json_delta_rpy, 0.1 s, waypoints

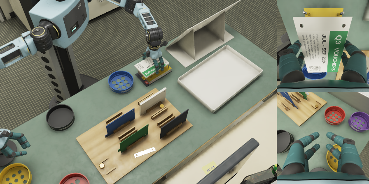R 263 -706 172, 69 16 -70, 23 -97 0, 17, tips 19 -16 131, 19 17 131, -19 16 131, -19 -16 131. L 554 25 85, 0 0 -100, 87 -49 0, 100, tips 19 57 131, 19 -59 131, -19 -58 132, -19 58 131. Base. Camera 911 -970 1297, -24 53 -81, 91 41 0

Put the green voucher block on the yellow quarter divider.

{"right": {"position": {"x": 0.2, "y": 0.3, "z": -0.1}, "rotation": {"roll": 0.1, "pitch": 0.1, "yaw": -0.1}, "index": {"index_x": 0.0, "index_y": -0.4, "index_z": -0.1}, "middle": {"middle_x": 0.0, "middle_y": -0.5, "middle_z": -0.1}, "ring": {"ring_x": 0.0, "ring_y": 0.1, "ring_z": 0.0}}, "left": {"position": {"x": 3.9, "y": 6.1, "z": 0.0}, "grip": 0.76, "thumb": {"thumb_x": 0.0, "thumb_y": -21.2, "thumb_z": 3.0}, "index": {"index_x": 0.0, "index_y": 34.1, "index_z": 2.0}, "middle": {"middle_x": 0.0, "middle_y": 32.1, "middle_z": 2.0}, "ring": {"ring_x": 0.0, "ring_y": -33.2, "ring_z": 2.0}}, "base": {"forward": 0.1, "left": 0.0, "turn_left": 0.0}}
